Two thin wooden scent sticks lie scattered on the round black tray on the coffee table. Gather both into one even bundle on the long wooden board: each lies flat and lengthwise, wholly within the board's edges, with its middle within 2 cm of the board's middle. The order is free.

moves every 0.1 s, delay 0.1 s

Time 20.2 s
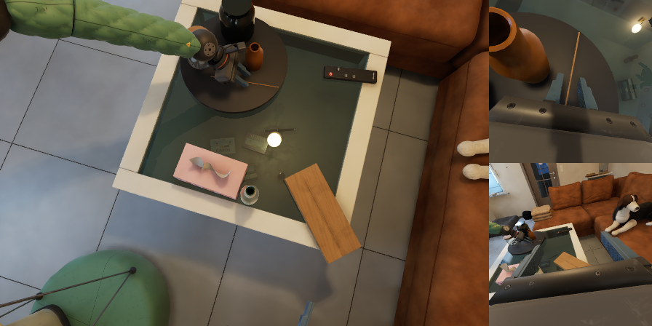C578 R547653211540519590592492461110e504638037 L503742373559580490483500401028e375619346

R499499500 L500501499
L499501499
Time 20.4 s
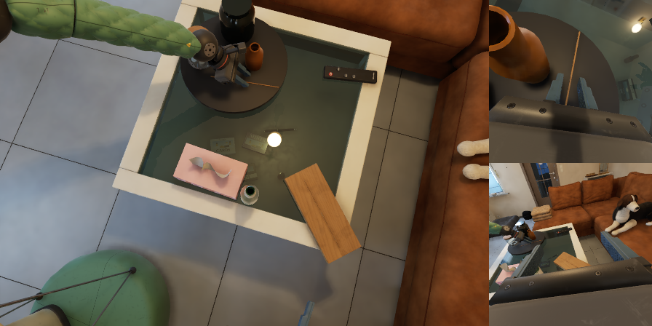C578 R547653211540519590592492461110e504638037 L503743373559580490483500401028e375620346

L499502499
L500503500
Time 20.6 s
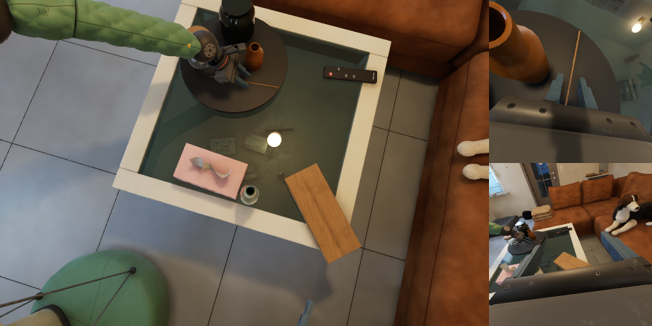C578 R547653211540519590592492461110e504639037 L502743373559580490483500401028e375620346

L500504500
L500504500
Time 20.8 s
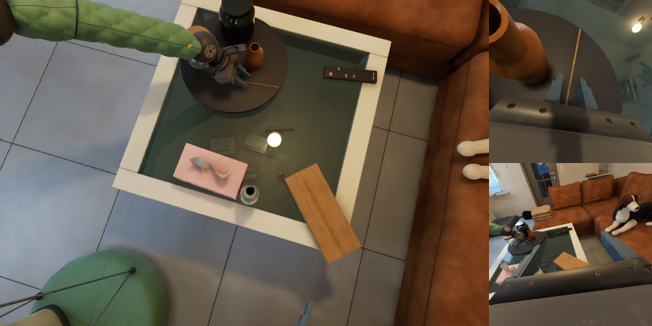C578 R547653211540519590592492461110e504639037 L503744373560580490483500401028e375621346

L499498499
hold
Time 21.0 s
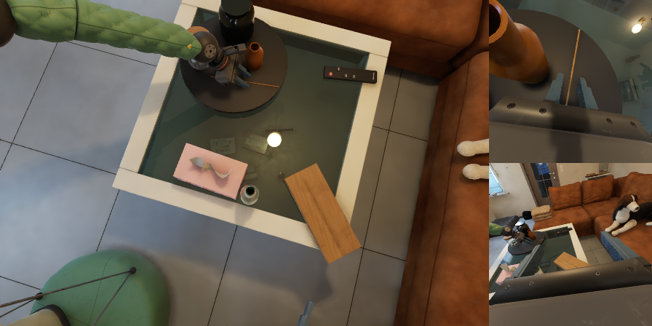C578 R547653211540519590592492461110e504639037 L503744373560580490483500401028e375622346

hold
hold
